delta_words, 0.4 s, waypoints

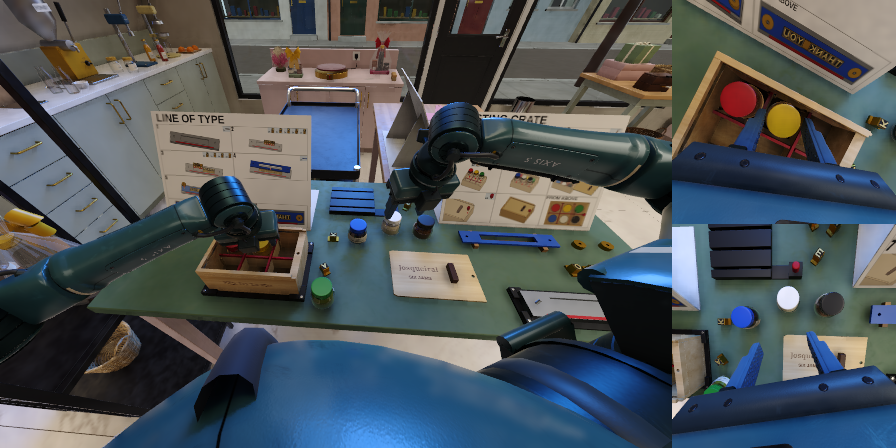R 150 332 362, -5 95 30, 99 0 17, 62. L -180 408 338, -9 92 39, 98 1 19, 50. Base. Head -19 46. Camera 476, 0 72 70, 100 0 0

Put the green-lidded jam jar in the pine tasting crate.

R left 73 down 39 away 25 tipaway 2 ccw 10 tipleft 1 L right 13 up 55 near 12 cw 7 close 2 B500500500
